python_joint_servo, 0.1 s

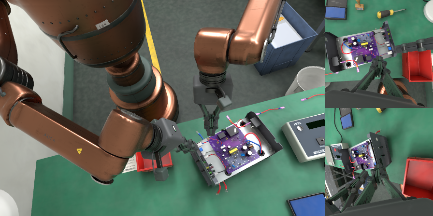R joints 86 9 -75 43 -76 61 -148, 630 235 141, 2 48 -88, 21 -86 -46, 0. L joints 46 73 -41 104 -109 69 -156, 590 308 139, 40 -10 -91, -26 -97 -1, 0. Torso joints 413. Camera 771 216 713, -46 -6 -89, 20 97 -17
right.servo_j([1.507, 0.163, -1.303, 0.745, -1.324, 1.073, -2.592])
right.gripper.move(0.000)
left.servo_j([0.795, 1.277, -0.720, 1.816, -1.895, 1.210, -2.726])
left.gripper.move(0.000)
torso.move(0.413)

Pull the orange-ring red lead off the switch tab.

right.servo_j([1.494, 0.127, -1.312, 0.701, -1.332, 1.054, -2.609])
left.servo_j([0.787, 1.281, -0.718, 1.809, -1.890, 1.198, -2.743])
torso.move(0.412)
